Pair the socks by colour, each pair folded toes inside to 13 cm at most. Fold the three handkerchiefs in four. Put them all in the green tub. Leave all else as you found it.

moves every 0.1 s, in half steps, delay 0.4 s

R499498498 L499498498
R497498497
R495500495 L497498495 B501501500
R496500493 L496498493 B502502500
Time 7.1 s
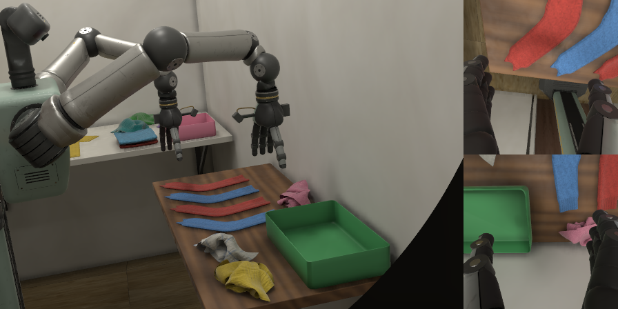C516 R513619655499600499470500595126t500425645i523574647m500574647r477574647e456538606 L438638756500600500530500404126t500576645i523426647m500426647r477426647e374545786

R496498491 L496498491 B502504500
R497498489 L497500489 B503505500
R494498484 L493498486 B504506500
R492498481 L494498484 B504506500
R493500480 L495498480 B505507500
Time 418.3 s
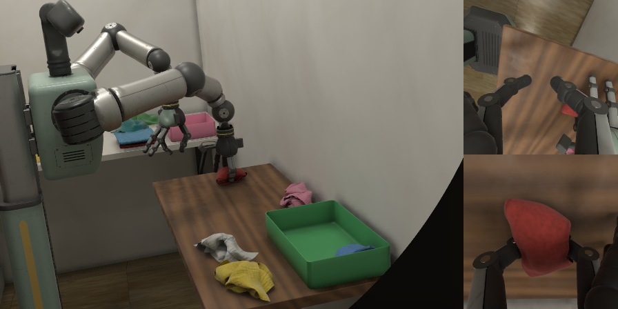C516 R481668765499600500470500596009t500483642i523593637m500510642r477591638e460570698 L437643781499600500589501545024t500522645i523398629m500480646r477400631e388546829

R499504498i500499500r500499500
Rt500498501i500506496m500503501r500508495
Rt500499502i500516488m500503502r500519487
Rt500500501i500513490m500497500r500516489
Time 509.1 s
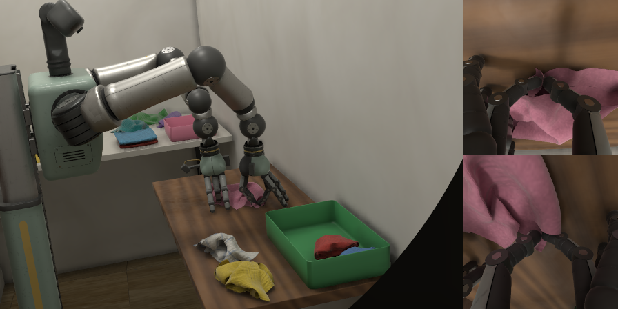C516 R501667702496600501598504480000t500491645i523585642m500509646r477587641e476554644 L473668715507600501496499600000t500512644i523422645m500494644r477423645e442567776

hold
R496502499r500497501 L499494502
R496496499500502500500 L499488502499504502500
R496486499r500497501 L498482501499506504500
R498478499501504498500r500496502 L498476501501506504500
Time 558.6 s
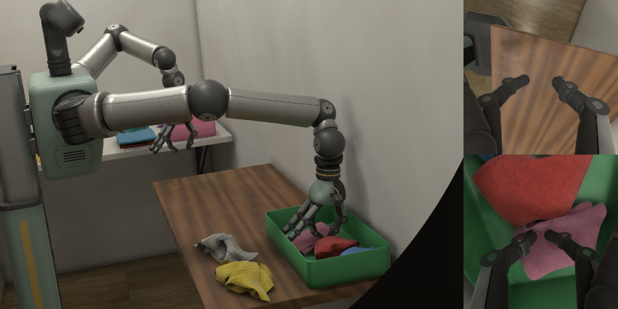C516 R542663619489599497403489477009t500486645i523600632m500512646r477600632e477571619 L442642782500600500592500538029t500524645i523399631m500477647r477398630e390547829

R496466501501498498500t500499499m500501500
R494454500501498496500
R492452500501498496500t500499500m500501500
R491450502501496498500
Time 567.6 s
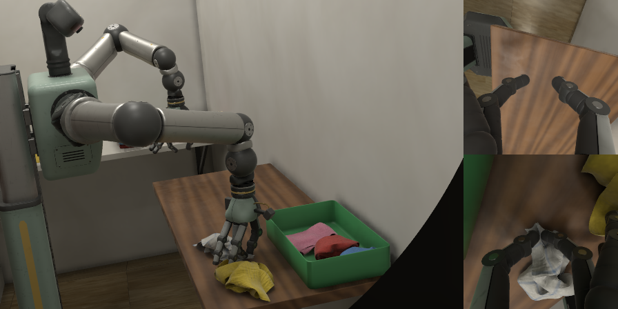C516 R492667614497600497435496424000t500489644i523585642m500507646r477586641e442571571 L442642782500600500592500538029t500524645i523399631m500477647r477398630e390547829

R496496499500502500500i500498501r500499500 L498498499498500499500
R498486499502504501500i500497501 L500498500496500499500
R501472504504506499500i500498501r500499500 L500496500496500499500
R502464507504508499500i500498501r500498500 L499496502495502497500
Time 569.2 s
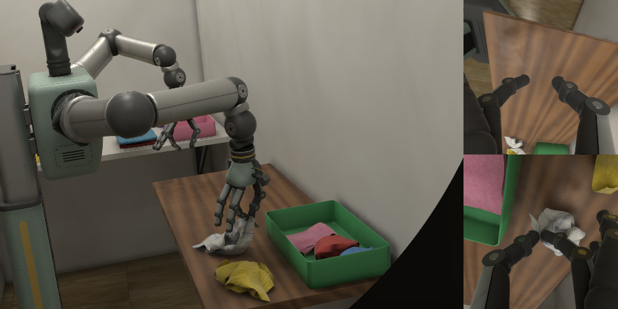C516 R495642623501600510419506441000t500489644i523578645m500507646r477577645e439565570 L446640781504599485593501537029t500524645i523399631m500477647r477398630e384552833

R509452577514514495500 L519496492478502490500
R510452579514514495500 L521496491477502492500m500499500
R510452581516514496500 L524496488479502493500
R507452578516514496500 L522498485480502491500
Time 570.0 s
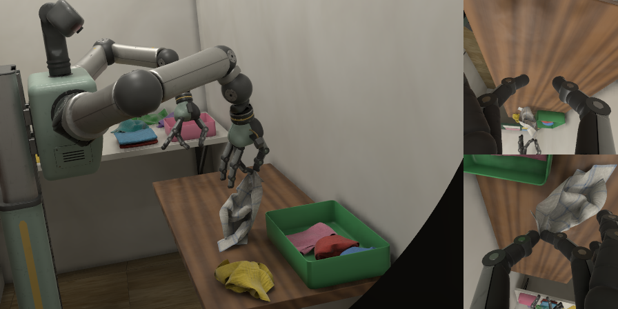C516 R500622653511595528410521462000t500489644i523578645m500507646r477577645e445555577 L454639776514589457594501534031t500525645i523399631m500476647r477398630e376561838

R497450565505506483500 L531498477480502491500
R496450563504506485500 L531498477479502493500
R497450561504506485500 L532498479481500493500m500499500e519510497
R498450557504506485500 L533498478482500491500
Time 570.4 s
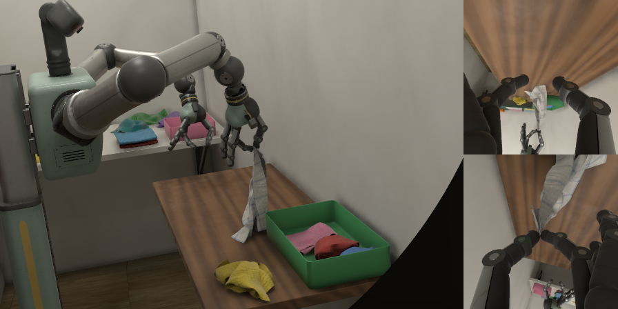C516 R501611668522592533411532469000t500489644i523578645m500507646r477577645e447548582 L461638772518580443595501533032t500526645i523399631m500476647r477398630e377565839

R496452555504506485500 L531496477484502492500
R495456550504504486500 L528498478483502494500
R494458548504504486500e503464536 L528498478485500494500
R495462544505504489500e501466535 L528498478485500494500
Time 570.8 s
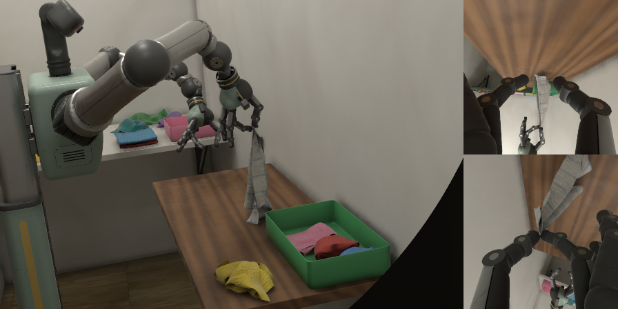C516 R501600682534588534414543474000t500489644i523578645m500507646r477577645e449540589 L469638767522570432595501532032t500526645i523399631m500476647r477398630e380568838

R493464542505504489500 L526496480487500495500
R495466536503504488500 L523498481489500495500
R496470532503502490500 L521498483489500495500
R495474528502502492500 L516498486491500496500
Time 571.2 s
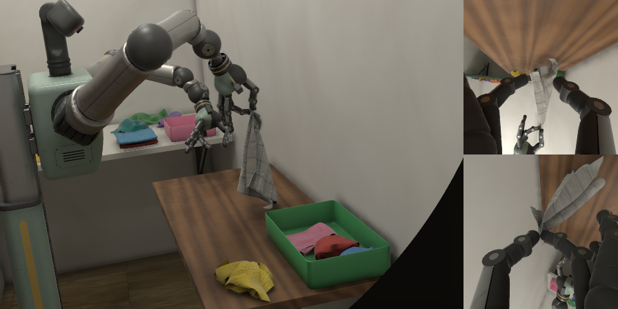C516 R501592692543583534417552478000t500489644i523578645m500507646r477577645e450533597 L475638762524561424595501530033t500526645i523399631m500475647r477398630e385571838

R496484515 L511498490
L503498497498500499500
R499498498
hold
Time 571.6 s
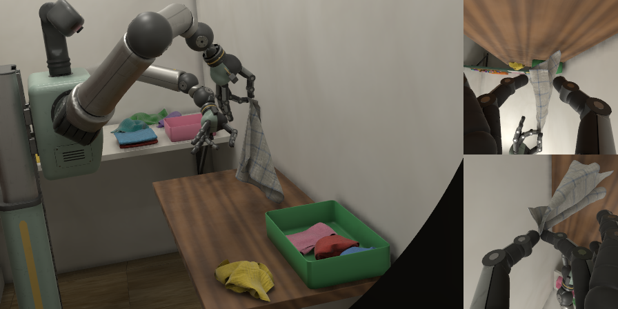C516 R501585700550579535421558481000t500489644i523578645m500507646r477577645e450528603 L480637758525554420595500530033t500526645i523399631m500475647r477398630e388574837

hold
R496500499
hold
hold
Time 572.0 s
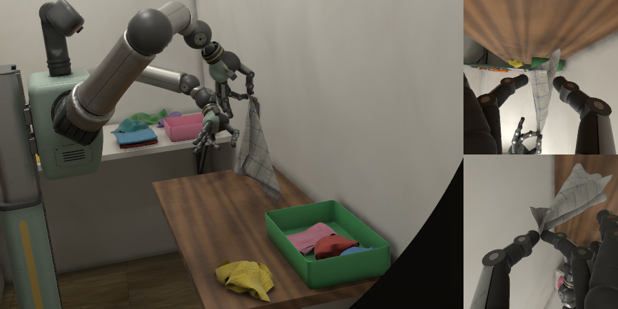C516 R501585701550579535421558481000t500489644i523578645m500507646r477577645e450527603 L481637758525553419595500530033t500526645i523399631m500475647r477398630e389575837

hold
hold
hold
hold
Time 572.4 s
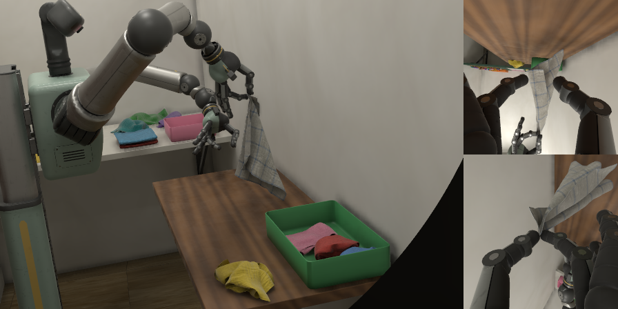C516 R500585701550579535421558481000t500489644i523578645m500507646r477577645e450527603 L481637758525553419595500530033t500526645i523399631m500475647r477398630e389575837

hold
hold
hold
hold
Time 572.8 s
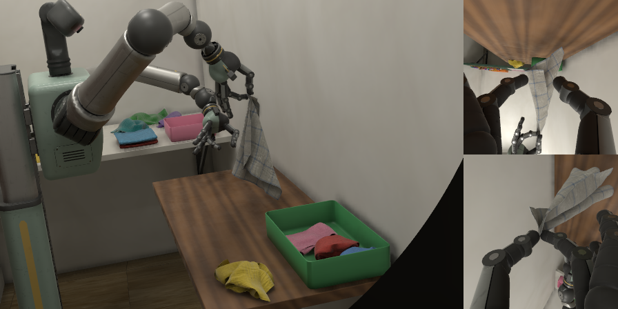C516 R500585701550579535421558481000t500489644i523578645m500507646r477577645e450527603 L481637758525553419595500530033t500526645i523399631m500475647r477398630e389575837

hold
hold
hold
hold
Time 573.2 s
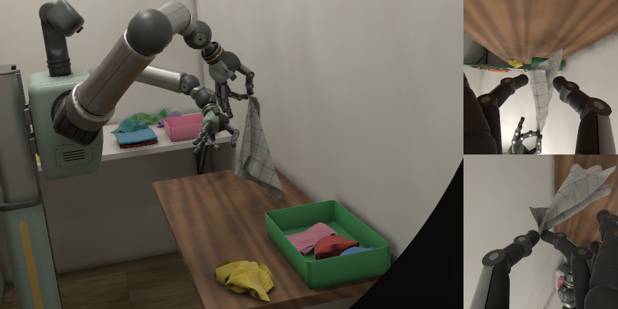C516 R500585701550579535421558481000t500489644i523578645m500507646r477577645e450527603 L481637758525553419595500530033t500526645i523399631m500475647r477398630e389575837

hold
hold
hold
hold
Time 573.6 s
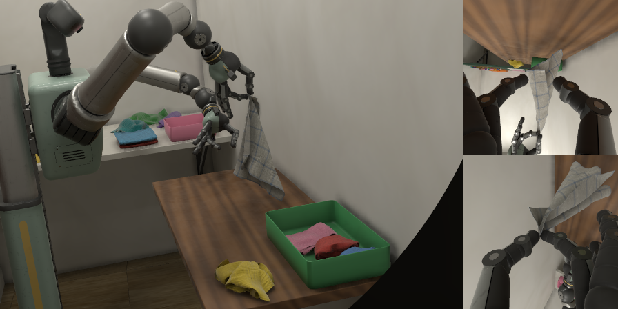C516 R500585701550579535421558481000t500489644i523578645m500507646r477577645e450527603 L481637758525553419595500530033t500526645i523399631m500475647r477398630e389575837

hold
hold
hold
hold
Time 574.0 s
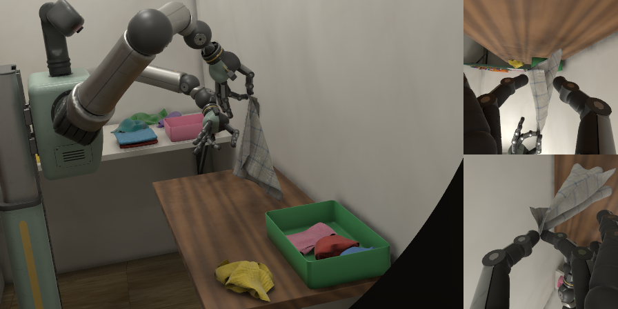C516 R500585701550579535421558481000t500489644i523578645m500507646r477577645e450527603 L481637758525553419595500530033t500526645i523399631m500475647r477398630e389575837

hold
hold
hold
hold
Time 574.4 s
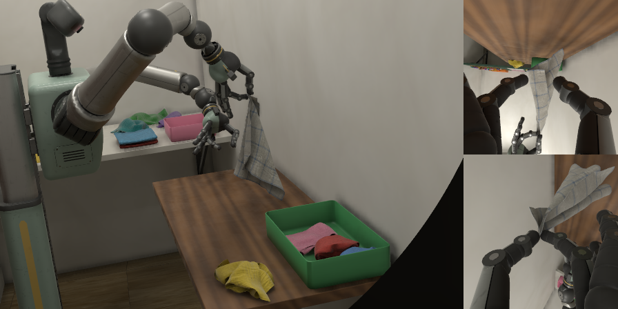C516 R500585701550579535421558481000t500489644i523578645m500507646r477577645e450527603 L481637758525553419595500530033t500526645i523399631m500475647r477398630e389575837

hold
hold
hold
hold
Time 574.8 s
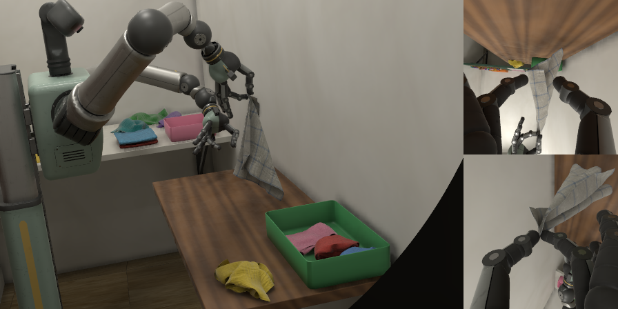C516 R500585701550579535421558481000t500489644i523578645m500507646r477577645e450527603 L481637758525553419595500530033t500526645i523399631m500475647r477398630e389575837

hold
hold
hold
R498498499497496497500 L500498492
R498496499493490494500 L502498484500502500500
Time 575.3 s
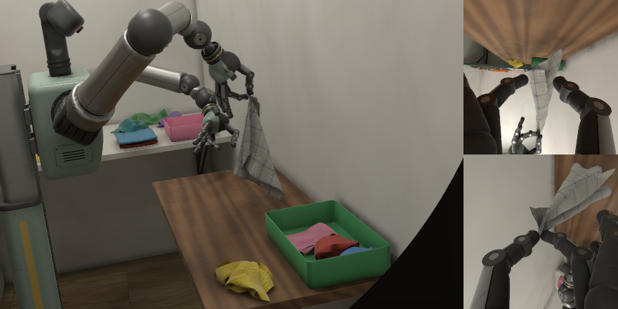C516 R500585701550579535421558481000t500489644i523578645m500507646r477577645e450527603 L481637758525553419595500530033t500526645i523399631m500475647r477398630e389575837

R499496498489484493500 L504498476
R499496498487482493500 L505498472501502498500m500501500
R499496498488480491500 L506498470
R498496499486478490500 L506498469500502500500t500499500
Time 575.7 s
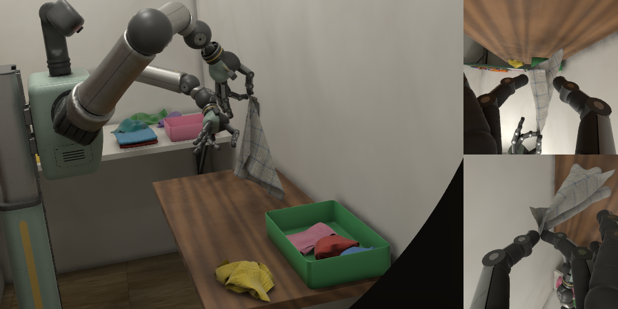C516 R500585701551579534423559477000t500489644i523578645m500507646r477577645e450527604 L481637757525553419596500529033t500526645i523399631m500475647r477398630e390575836

R496496499484476490500 L507498465
R498496499485474488500e493494502 L507498465500502500500i500498498m500502500r500499499
R499494498483472487500 L508498463500504500500t500499500m500501500e531496485
R497494497483472487500 L508498461
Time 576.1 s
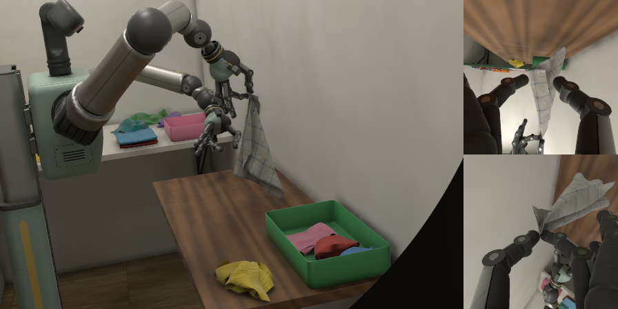C516 R501584701550579534431561460000t500489644i523578645m500507646r477577645e450527604 L483637751524553419596500528032t500526645i523399631m500476647r477398630e393575835

R496496499485474488500 L508498463500502500500t500499500i500497497m500501500r500498498
R498496499485474488500 L505500464500502500500i500498498r500498498
R498494499485474488500 L507498465t500499500i500497497
R498494499484476490500 L507498467500502500500i500498498
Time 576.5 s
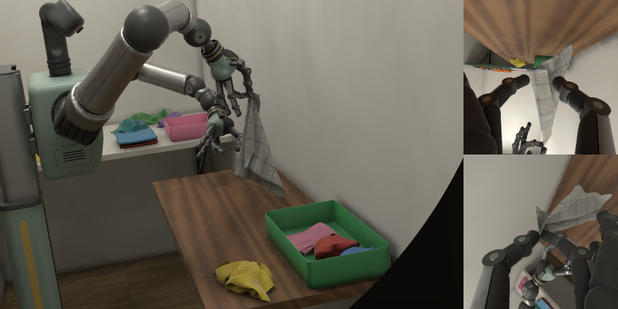C516 R500583701551579534447560440000t500489644i523578645m500507646r477577645e448525604 L485637743522553418597500526030t500525645i523400631m500477647r477399631e399575832

R498496499486478490500 L506498470t500499500i500496497
R498496499488482491500 L503498474501502498500t500499500
R497496497489484493500 L502498478i500498498
R496496499491488494500 L503498482500502500500
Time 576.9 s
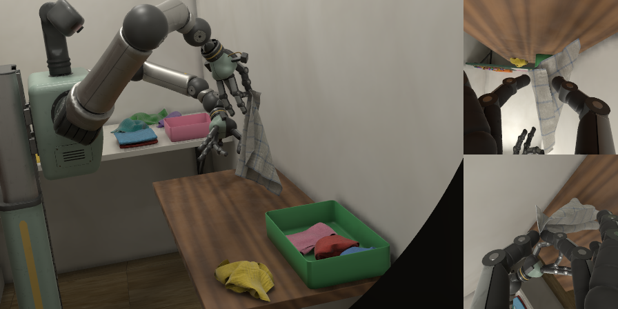C516 R501583701551579534465555424000t500489644i523578645m500507646r477577645e448525604 L486637735521553418597500525028t500524645i523400632m500478647r477399631e404575829

R498496499497494497500 L501498490
R498498499498498499500 L499498496
hold
hold
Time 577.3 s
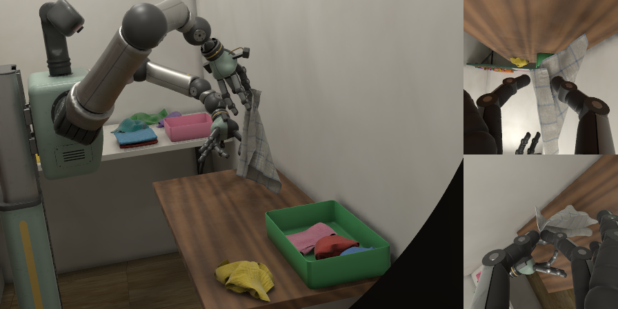C516 R501582700551579534478550417000t500489644i523578645m500507646r477577645e447524604 L487637731520553418597500523027t500523645i523398629m500478647r477399631e407576827

hold
hold
hold
hold
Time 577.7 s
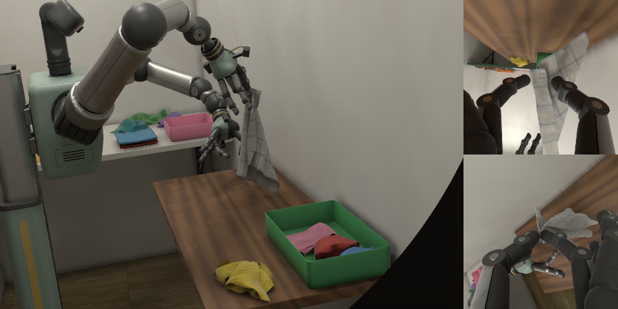C516 R501582700551579534478550416000t500489644i523578645m500507646r477577645e447524604 L488637730519553418597500523027t500523645i523398629m500478647r477399631e408576827

hold
hold
hold
hold
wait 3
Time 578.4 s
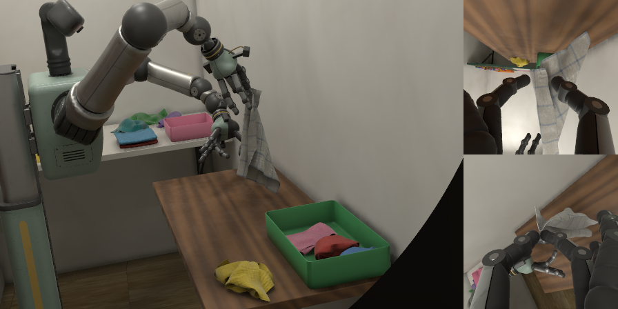C516 R501582701551579534478550416000t500489644i523578645m500507646r477577645e447524604 L488637730519553418597500523027t500523645i523398629m500478647r477399631e408576827

hold
hold
hold
L503500488500502500500
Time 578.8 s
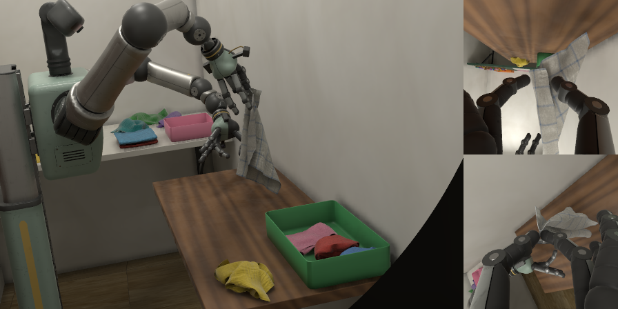C516 R501582701551579534478550416000t500489644i523578645m500507646r477577645e447524604 L488637730519553418597500523027t500523645i523398629m500478647r477399631e408576827

L508502477500504500500t500501500
L512502468500504500500
L514502462500506500500m500499500
L514502460500508500500t500501500e539496469
L514502456501508498500
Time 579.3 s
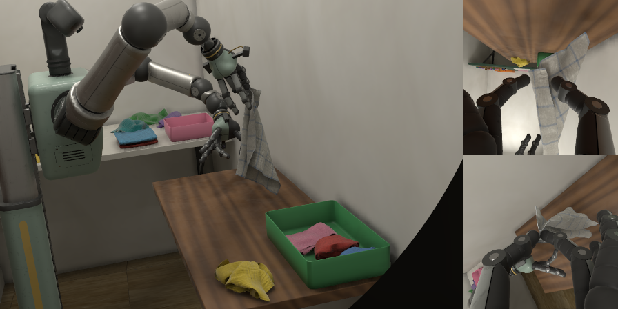C516 R500582701551579534478550416000t500489644i523578645m500507646r477577645e447524604 L489638728518553417598500522027t500523645i523398629m500478647r477399631e410576825

L514502456501506498500
L513504458500506500500
L512502462500508500500
L510502463500508500500
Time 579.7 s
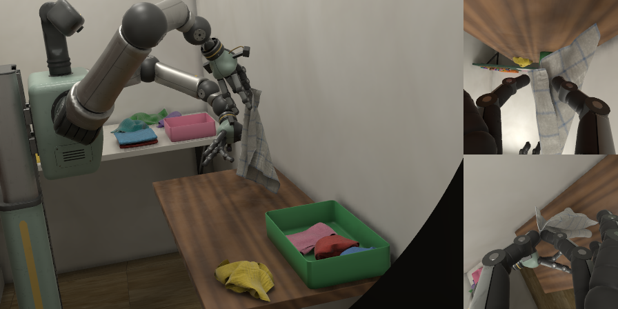C516 R501582701551579534478550416000t500489644i523578645m500507646r477577645e447524604 L492638719514553416599500516029t500524645i523398629m500477647r477399631e417576819

L504500468
L502500478500504500500
L501500490
hold
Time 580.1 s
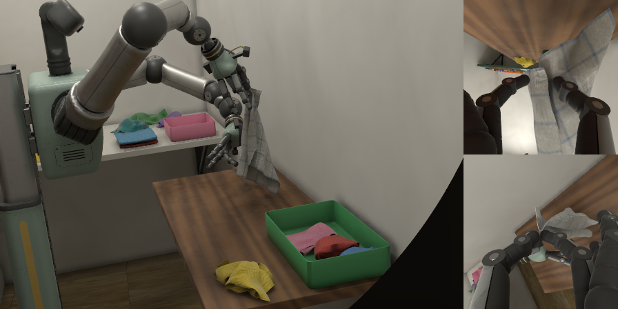C516 R501582700551579534478550416000t500489644i523578645m500507646r477577645e447524604 L495639711509553416599500511029t500525645i523398629m500477647r477399631e424577812

L498498499
hold
hold
hold
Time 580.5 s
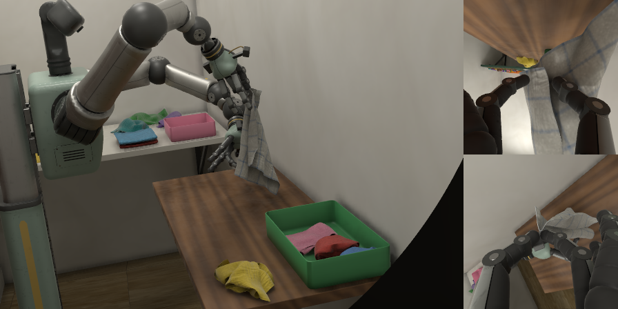C516 R501582700551579534478550416000t500489644i523578645m500507646r477577645e447524604 L495640707507553416600500509029t500525645i523398629m500477647r477399631e426577810

hold
hold
hold
hold
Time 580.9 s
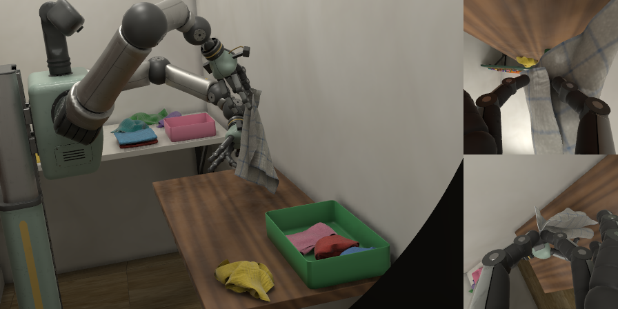C516 R501582700551579534478550416000t500489644i523578645m500507646r477577645e447524604 L495640707507553416600500509029t500525645i523398629m500477647r477399631e426577810

hold
hold
hold
hold
L497498497t500499500m500501500
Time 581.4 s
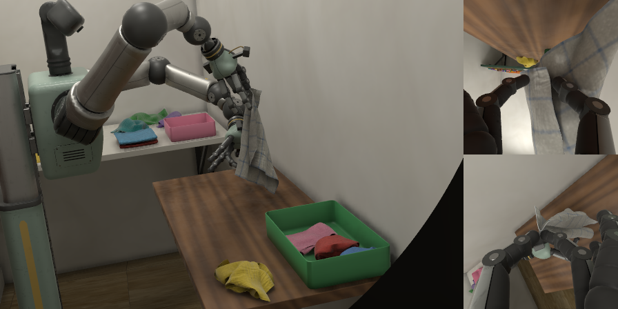C516 R501582700551579534478550416000t500489644i523578645m500507646r477577645e447524604 L495640707508553416600500509029t500525645i523398629m500477647r477399631e426577810

L497498495500504500500t500498500m500502500r500498498
L498496493t500497499m500504499
L500496494500504500500t500494498i500504503m500509497r500501500
Lt500498500i500499500m500502500r500498498
Lt500496499i500501501m500504499r500498498
Lt500501501i500498498m500496502r500496496
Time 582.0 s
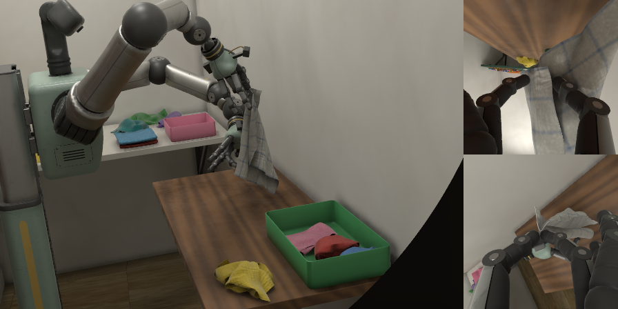C516 R501582700551579534478550416000t500489644i523578645m500507646r477577645e447524604 L495640707506553416600500507027t500524645i523398629m500478647r477399631e427577809

Lt500499501m500501501r500496496
Lt500497501m500503501
Lt500496500m500505500
Lt500495500m500505500
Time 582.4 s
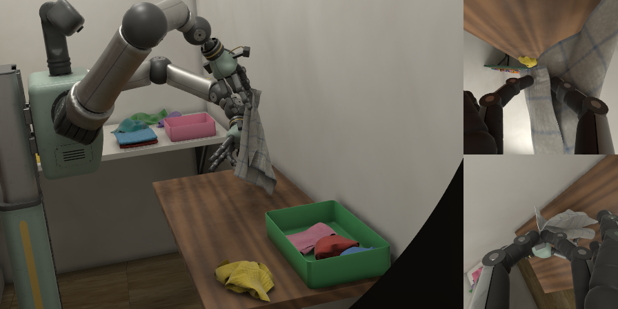C516 R501582700551579534478550416000t500489644i523578645m500507646r477577645e447524604 L495639706505553415600500506019t500520644i523399630m500483645r477402633e427577808

Lt500495500m500505500
Lt500495500m500505500
Lt500495500m500505500
Lt500495500m500505500
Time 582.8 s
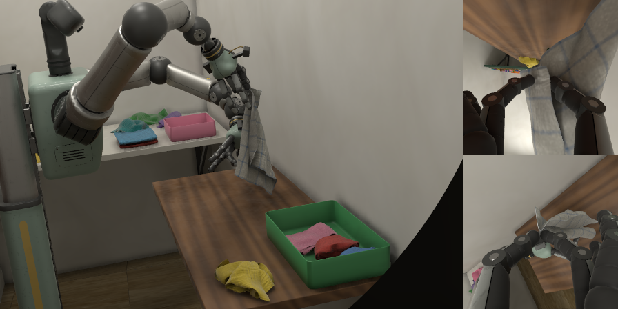C516 R501582700551579534478550416000t500489644i523578645m500507646r477577645e447524604 L495639706505553415600500506014t500518645i523398629m500486647r477402633e427577808

Lt500495500m500505500
Lt500495500m500506500
Lt500494500m500506500
Lt500493499m500507499
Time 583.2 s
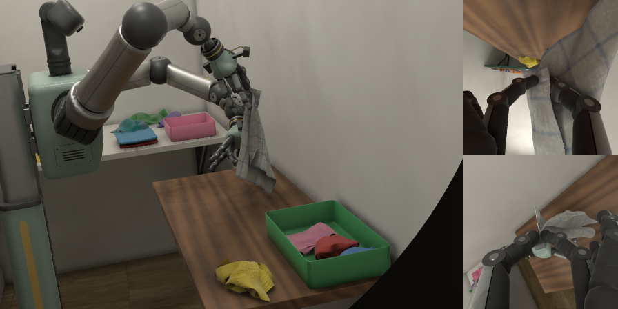C516 R501582700551579534478550416000t500489644i523578645m500507646r477577645e447524604 L495639706505553415600500506003t500512645i523398629m500491647r477402633e427577808

Lt500495498m500507497
Lt500491496i500502502m500514494r500497498
Lt500488494i500504504m500518491r500501501
Li500506505r500505504
